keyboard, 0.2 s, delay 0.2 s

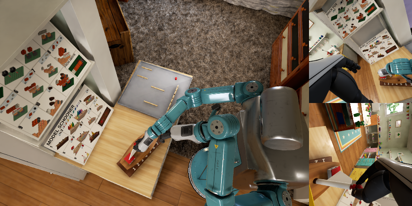R -102 1039 291, -59 77 23, -38 -2 -92, 2, tips 15 34 125, 16 59 125, 6 44 67. L 90 702 218, 0 100 0, 100 0 -7, 96, tips 15 12 123, 21 -106 124, 4 -106 125. Base. Camera 1273, 0 88 47, 100 0 0

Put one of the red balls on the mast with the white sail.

R> f2 x2
